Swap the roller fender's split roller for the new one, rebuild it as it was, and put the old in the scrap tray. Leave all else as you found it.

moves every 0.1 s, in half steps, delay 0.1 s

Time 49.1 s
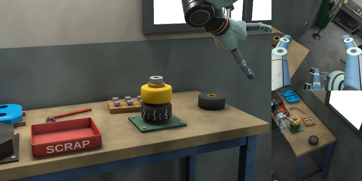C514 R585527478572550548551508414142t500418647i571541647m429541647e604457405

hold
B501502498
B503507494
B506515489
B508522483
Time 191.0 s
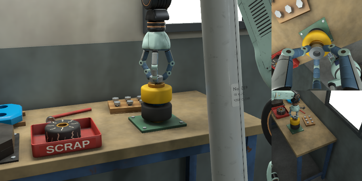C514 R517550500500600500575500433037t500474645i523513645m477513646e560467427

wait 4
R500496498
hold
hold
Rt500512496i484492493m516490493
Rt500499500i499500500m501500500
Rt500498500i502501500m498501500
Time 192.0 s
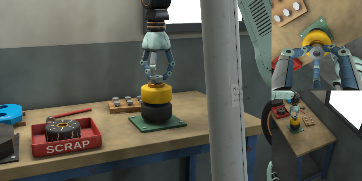C514 R517550500500600500572500430037t500473645i523513645m477513646e560467427

Rt500497500i503502500m497502500
Rt500495500i504503500m494503500
Rt500494500i505503500m495504500
hold
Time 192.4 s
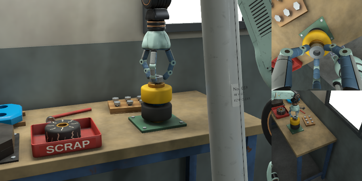C514 R517550500499600500572500430046t500469646i527515646m473515646e560467427

Rt500498501i502501501
R502500500500476500500
R502500500500432500500
R500500500500402500500
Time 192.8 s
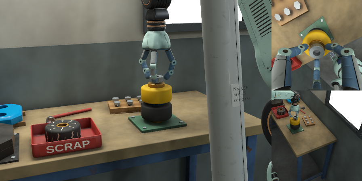C514 R517550500500600500577500436055t500464647i531518647m470518646e560467427

R498500500500394500500
R500500500500394502500
R500500500500392502500
R500500500500394502500
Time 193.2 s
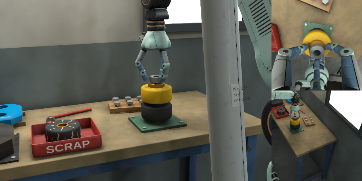C514 R517550500500600500600500508055t500464647i531518647m470518646e560467427

R500500500500394500500
R500500500500394500500
R500500500500392502500
R500500500500394502500
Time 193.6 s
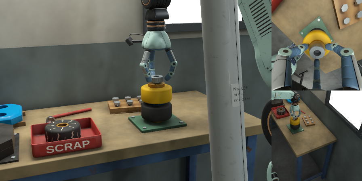C514 R517550500500600500563500577055t500464647i531518647m470518646e560467427

R500500500500394502500
R500500500500392500500
R500500502500392500500
R500500500500392502500
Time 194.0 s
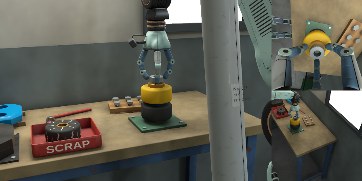C514 R517550500500600500488500599055t500464647i531518647m470518646e560467427

R500500500500394502500
R500500500500394500500
R500500500500392500500
R500500500500394502500
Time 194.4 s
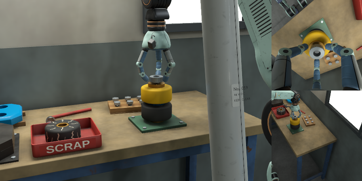C514 R517550500500600500419500559055t500464647i531518647m470518646e560467427

R500500500500394502500
R500500500500394500500
R500500500500392500500
R500500500500392502500
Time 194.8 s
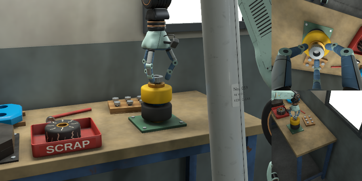C514 R517550500500600500401500483055t500464647i531518647m470518646e560467427

R500500500500392502500
R500500500502392502500
R500500500502392500500
R500500500500394500500t500512500i490494500m509494501
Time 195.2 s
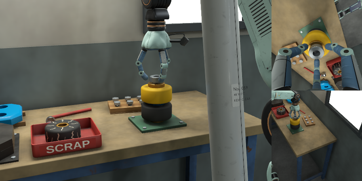C514 R517550500500600500446500416055t500464647i531518647m470518646e560467427

R500500500500392502500
R500500500500416502500t500503499i496498499m503498499
R500500498500460500500t500509495i488493494m512494494
Rt500519491i477486487m524487487
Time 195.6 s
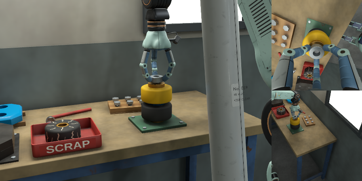C514 R517550500500600500516500401041t500471647i524514647m475514647e560467427

Rt500526488i471483482m530484482
Ri471483482
R500498500500514500500
R500498498500540500500
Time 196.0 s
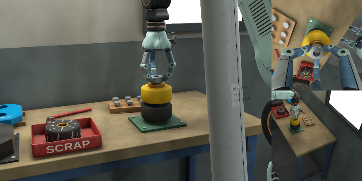C514 R517550500500600500520500402037t500473646i523513646m477513645e560467427

R500498498500568500500
R500498498500588498500
R500498500500600498500
R500498500500602500500
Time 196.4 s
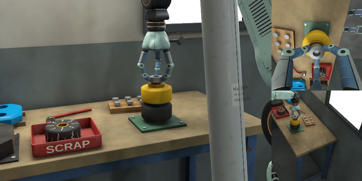C514 R517550500500600500475500403037t500473646i523512646m477513645e560467427

R502498498500604500500
R502498498500602498500
R500498498498602498500
R500498498500602500500
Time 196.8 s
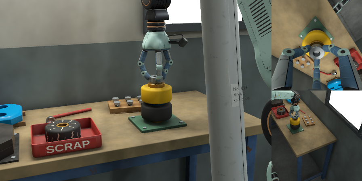C514 R517550500500600500414500449037t500474646i523513646m477513645e560467427

R502498498500604500500
R502498498500604500500
R500498498498604498500
R500498498498604498500
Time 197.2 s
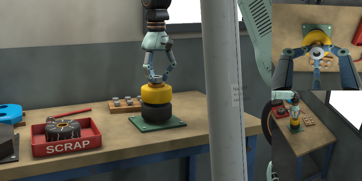C514 R517550500500600500403500523037t500474646i523513646m477514645e560467427

R500498498500602500500
R500498498500602500500
R500498498500604498500
R500498498500602498500m528482483
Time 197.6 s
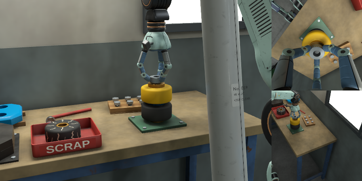C514 R517550500500600500448500585037t500474646i523513646m477514645e560467427

R500498498500602500500
R500498500498602500500
R500498500498604500500
R500498498500604498500
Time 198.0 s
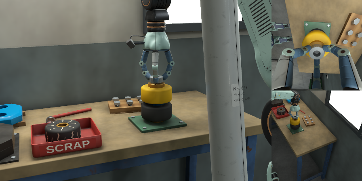C514 R517550500500600500522500598037t500474646i523513646m477513645e560467427

R500498498500604498500
R500498498500604500500
R502498498500602500500
R500498498500604500500
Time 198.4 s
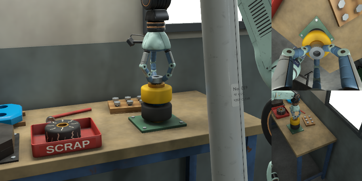C514 R517551500500600500584500554037t500474646i523513646m477513645e560467427

R500498498500602498500i470484481
R500498498500602498500
R500498498500604500500
R502498498500604500500
